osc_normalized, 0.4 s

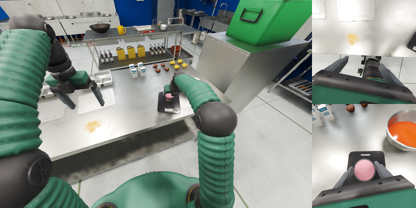R 667 -204 75, 50 0 -86, 0 -100 0, 74. L 451 232 277, 0 0 -100, 0 -100 0, 110. Base. Head -9 48. Camera 111 -12 611, 66 -11 -75, -16 -99 0

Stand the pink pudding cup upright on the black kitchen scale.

[0.000, 0.003, -0.006, -0.006, 0.008, 0.000, -0.75, 0.000, 0.000, 0.000, 0.000, 0.000, 0.000, -1.00, 0.000, 0.000, 0.000, 0.000, 0.000]
